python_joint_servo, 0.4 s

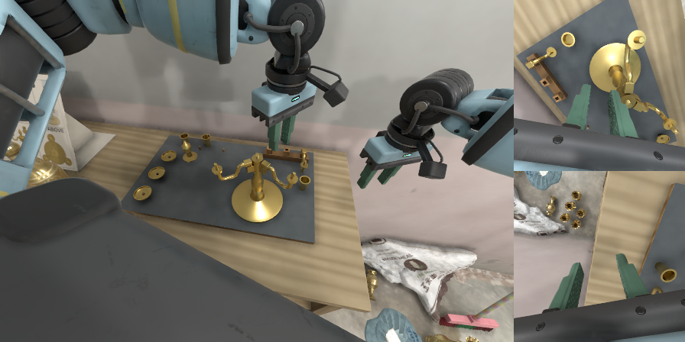R joints 121 22 -97 85 -83 87 -156, 542 -92 128, -1 0 -100, -63 78 0, 45. L joints 142 30 -108 102 -67 83 -49, 477 126 218, 0 0 -100, -90 43 0, 24. Torso joints 426. Base. Head 26 50. Camera 172 34 491, 58 28 -76, 43 -90 0
right.servo_j([2.111, 0.386, -1.687, 1.485, -1.454, 1.513, -2.731])
right.gripper.move(0.045)
left.servo_j([2.484, 0.532, -1.878, 1.778, -1.171, 1.443, -0.855])
left.gripper.move(0.024)
torso.move(0.426)
base.move(0.000, 0.000, 0.000)
head.move(0.449, 0.869)

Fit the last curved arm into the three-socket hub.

right.servo_j([2.109, 0.386, -1.688, 1.485, -1.454, 1.512, -2.731])
left.servo_j([2.323, 0.352, -1.860, 1.373, -1.240, 1.469, -1.467])
left.gripper.move(0.030)
